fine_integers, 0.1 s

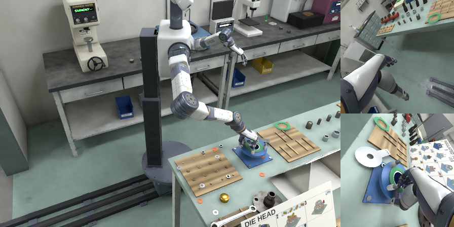R 451 -449 864, 3 -19 -98, 99 12 0, 12, tips 17 28 106, 17 66 108, 7 44 73, -10 41 63, -21 39 58. L 477 244 1015, 0 0 -100, -97 26 0, 96, tips 15 12 123, 21 -106 124, 4 -106 125, -13 -107 122, -28 -104 102. Base. Camera 72 -1501 1906, -3 79 -61, 100 3 -1
45091,-44879,86382,19848,22360,-1857,1158,1727,2823,10643,1736,6600,10765,655,4361,7271,-997,4132,6251,-2134,3919,5839,47725,24416,101546,19151,-24884,-49,9600,1508,1200,12308,2107,-10566,12423,400,-10620,12530,-1251,-10690,12154,-2812,-10438,10221,0,0,0

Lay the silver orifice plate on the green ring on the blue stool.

45091,-44879,87332,19845,22358,-1860,1118,1726,2766,10647,1706,6606,10816,655,4356,7371,-1000,4139,6376,-2114,3934,5904,47703,24415,101542,19151,-24884,-50,9600,1508,1199,12309,2107,-10565,12424,400,-10619,12530,-1251,-10690,12154,-2812,-10438,10221,2,-4,3
